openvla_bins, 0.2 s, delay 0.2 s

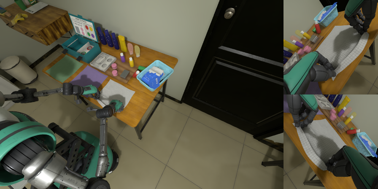R -173 106 887, 7 52 85, 19 -85 50, 0, tips 13 44 124, 22 51 126, 1 51 125, -13 47 122, -28 49 110. L -326 23 948, 7 51 86, -82 52 -24, 0, tips 17 -41 126, 19 -55 126, 8 -51 127, -12 -47 122, -27 -49 109. Base. Camera 1528, -7 -51 -86

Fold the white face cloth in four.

130 116 121 128 128 128 0 128 128 128 128 128 128 128 128 128 128 128 128 128 128 128 133 116 122 128 128 128 0 128 128 128 128 128 128 128 128 128 128 128 128 128 128 128 128 128 128
